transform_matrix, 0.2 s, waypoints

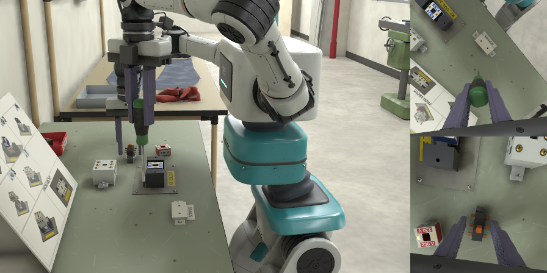R 403 -221 32, 0 0 -100, 100 -3 0, 50. L 356 203 255, 0 1 -100, -82 58 1, 29. Base. Camera 332 1204 538, -11 -94 -31, -99 11 1
right matrix: 0.031 1.000 -0.002 0.403 1.000 -0.031 0.001 -0.221 0.001 -0.002 -1.000 0.032; gripper: 0.050
left matrix: -0.577 -0.817 -0.001 0.356 -0.817 0.577 0.008 0.203 -0.006 0.005 -1.000 0.255; gripper: 0.029
base: 0.000 0.000 0.000

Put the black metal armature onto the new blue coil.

right gripper: 0.032
left gripper: 0.019
